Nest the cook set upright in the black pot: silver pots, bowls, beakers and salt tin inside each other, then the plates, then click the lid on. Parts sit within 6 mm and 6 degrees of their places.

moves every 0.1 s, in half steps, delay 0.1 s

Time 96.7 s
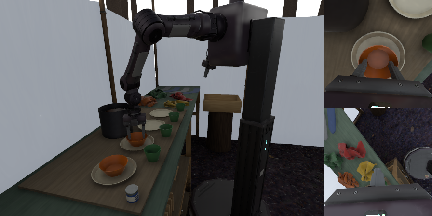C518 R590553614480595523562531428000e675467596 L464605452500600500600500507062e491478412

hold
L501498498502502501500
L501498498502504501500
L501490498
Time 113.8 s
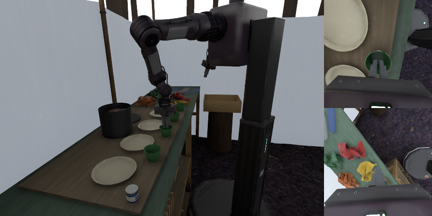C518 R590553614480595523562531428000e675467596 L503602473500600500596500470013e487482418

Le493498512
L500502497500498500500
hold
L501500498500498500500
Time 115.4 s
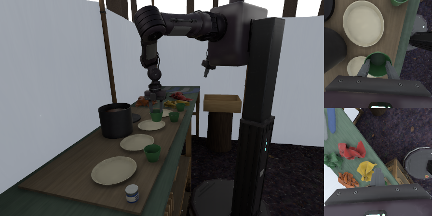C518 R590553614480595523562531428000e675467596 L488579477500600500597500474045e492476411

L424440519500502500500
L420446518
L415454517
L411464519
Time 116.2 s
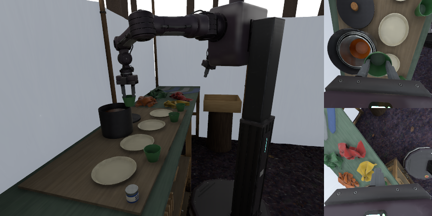C518 R590553614480595523562531428000e675467596 L450560487501600500596499474045e484476424

L416500520e473486567
L433498514e483484558
L457498507e488488541
L479498501e492492519
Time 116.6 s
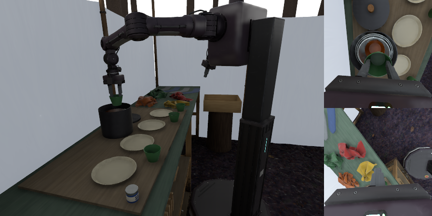C518 R590553614480595523562531428000e675467596 L432560492501600500596499474045e478474438

hold
hold
hold
hold
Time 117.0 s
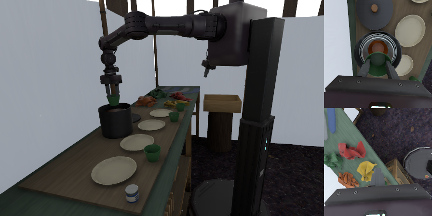C518 R590553614480595523562531428000e675467596 L429559492500600500596500474045e478473440

hold
L501518498
L501540498
L502564497
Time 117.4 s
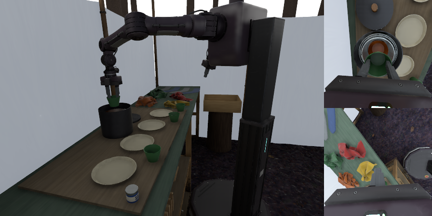C518 R590553614480595523562531428000e675467596 L429563492500600500596500474045e477473441

L501584498
L501594498
L501592498
L501576498
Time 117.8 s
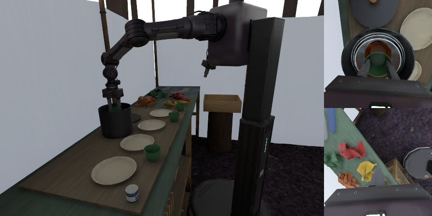C518 R590553614480595523562531428000e675467596 L429582492500600500596500474045e477479445

L501558498
L502538497500500500500
L502524497
L501512498
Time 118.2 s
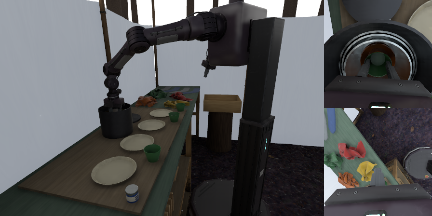C518 R590553614480595523562531428000e675467596 L429594492501600500596499474045e477486450

hold
hold
hold
L500502497500502500490
L500502497500502500490
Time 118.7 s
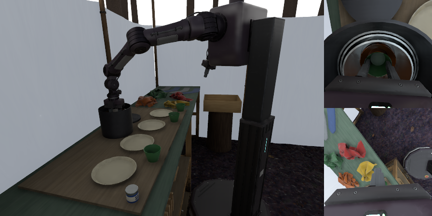C518 R590553614480595523562531428000e675467596 L429594492501600500596499473045e477486450

L501502498500500500490
L501502498500502500490
L501498498500502500465
L502494497500502500500
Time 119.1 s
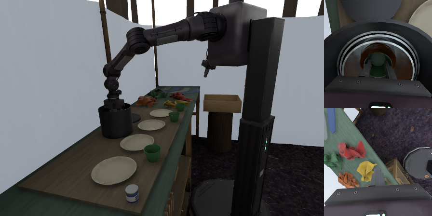C518 R590553614480595523562531428000e675467596 L429595493501600500596499472035e477487451

L502478497502504501500
L500456497502508501500
L501428498500514500500e498464483
L507408498500520500500e500456474
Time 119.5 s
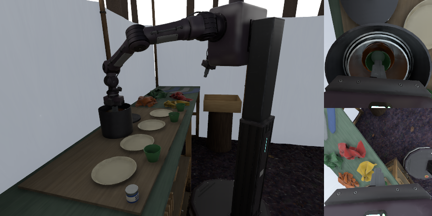C518 R590553614480595523562531428000e675467596 L429588492501600500595500467000e477484448

L523406506500520500500e505460468
L543420513500520500500
L567448525500520500500
L587476532498520499500
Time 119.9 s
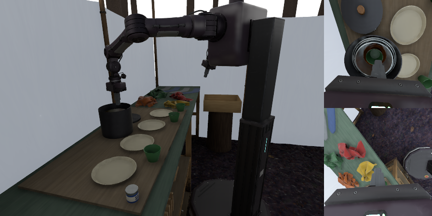C518 R590553614480595523562531428000e675467596 L436569495500600501588500453000e478475440

L597496535498522499500
L598508537500522500500
L598516537501520498500
L598522537501522498500e493504522
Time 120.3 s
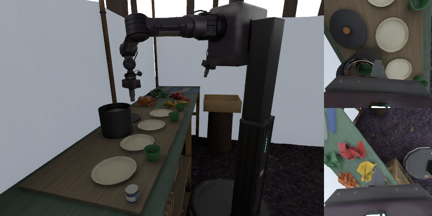C518 R590553614480595523562531428000e675467596 L457569503500600500579500439000e478475437

L597528535500522500500e492504529
L597530535500522500500e490506538
L597532535501522498500
L594532536501522498500
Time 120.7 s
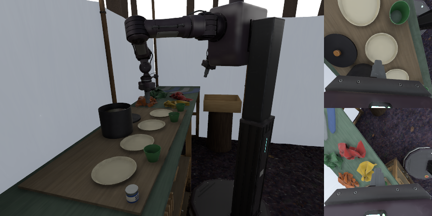C518 R590553614480595523562531428000e675467596 L479575512500600500567500426000e477476443

L595534534500520500500
L595532534500520500500
L595532534501522498500
L595534534501522498500e505526581
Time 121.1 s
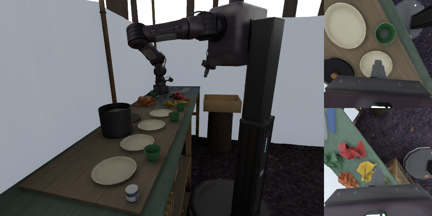C518 R590553614480595523562531428000e675467596 L500583520500600500554500416000e476481456

L582544529502518501500e511528580
L566552523502514501500
L539550512500508500500
L513542503
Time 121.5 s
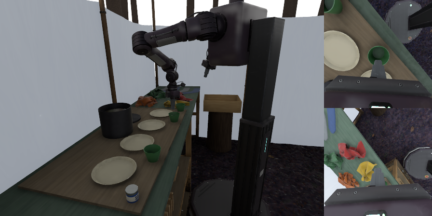C518 R590553614480595523562531428000e675467596 L517593527500600500543500410000e478488473

L502524497
hold
hold
L498498499
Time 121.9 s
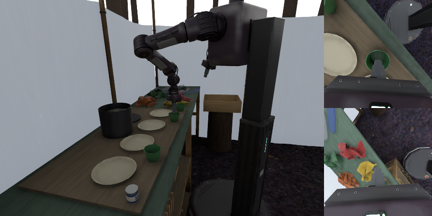C518 R590553614480595523562531428000e675467596 L518598527500600500543500410000e479492475

hold
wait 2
L498498496
hold
hold
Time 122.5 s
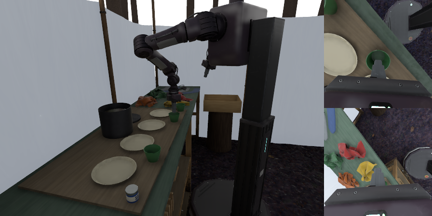C518 R590553614480595523562531428000e675467596 L518597527500600500543500410000e479491475

hold
L500514497501500498540
L500528497501500498540
L498526496500500500540
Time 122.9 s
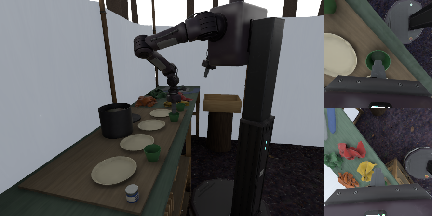C518 R590553614480595523562531428000e675467596 L517600527500600500543500410000e479492475

L500518497500500500540
L500512497502498501537
L500506497
L500502497500498500500
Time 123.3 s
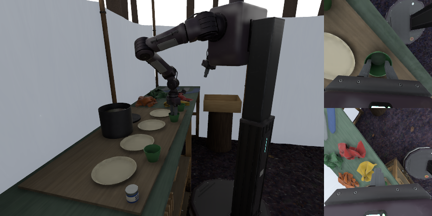C518 R590553614480595523562531428000e675467596 L517603527500600500544500410043e480495475

L500500497
L500500497500498500500
hold
L500500497500498500500
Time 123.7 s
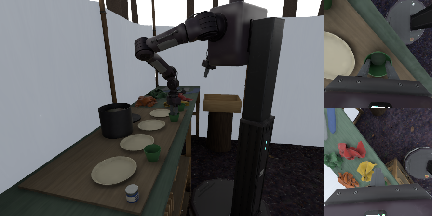C518 R590553614480595523562531428000e675467596 L517603527500600500545500411044e480495475

L500496497500496500500
L500480497
L497460495
L480438490500496500500
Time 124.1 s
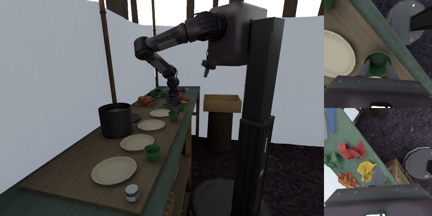C518 R590553614480595523562531428000e675467596 L517600527500600500547500411044e480494475

L464424484500492500500e483452464
L441430474500484500500e484450446
L423444468500478500500
L416452465500476500500
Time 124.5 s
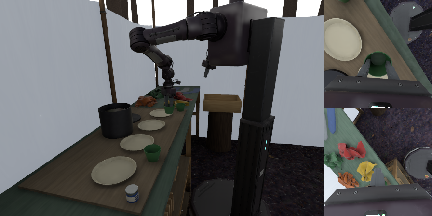C518 R590553614480595523562531428000e675467596 L507586522500600500555500416044e476485466

L414452463500476500500
L414454463500476500500
L413454465500476500500
L413454465500476500500
